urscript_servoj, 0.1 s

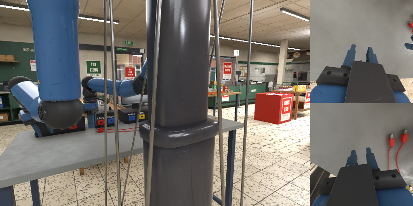R joints -33 26 71 0 -98 -27, 510 60 77, -1 0 -100, 87 -50 -1, 28. L joints 20 -5 112 20 -92 -14, 457 269 95, 34 -24 -91, 0 -97 26, 32. Torso joints 803. Base. Camera -396 243 320, 83 -54 -15, -54 -84 -1
servoj([-0.5697, 0.4520, 1.2450, 0.0018, -1.7030, -0.4784]) # right
rq_move(180) # right
servoj([0.3426, -0.0915, 1.9516, 0.3494, -1.5995, -0.2372]) # left
rq_move(167) # left
set_torso([0.803])
set_base([0.000, 0.000, 0.0000])

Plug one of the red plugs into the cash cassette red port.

servoj([-0.5709, 0.4477, 1.2541, 0.0010, -1.7063, -0.4772]) # right
servoj([0.3436, -0.0954, 1.9573, 0.3502, -1.5999, -0.2379]) # left
set_base([0.025, -0.003, -0.0250])
